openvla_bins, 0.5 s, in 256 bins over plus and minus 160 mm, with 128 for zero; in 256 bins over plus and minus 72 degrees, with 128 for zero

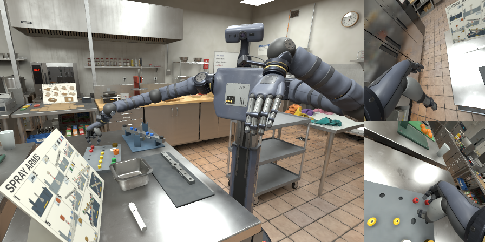R -508 124 1147, -1 96 26, -100 -3 8, 17, tips 15 24 124, 15 70 125, 6 43 74, -10 41 66, -21 39 60. L 205 9 538, 0 97 26, 60 -21 77, 96, tips 15 12 123, 21 -106 124, 4 -106 125, -13 -107 122, -28 -104 102. Base. Camera 1392, 1 -97 -26

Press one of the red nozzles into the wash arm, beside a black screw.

111 155 130 128 128 128 45 128 128 128 128 128 128 128 128 128 128 128 128 128 128 128 128 128 128 128 128 128 255 128 128 128 128 128 128 128 128 128 128 128 128 128 128 128 128 128 128
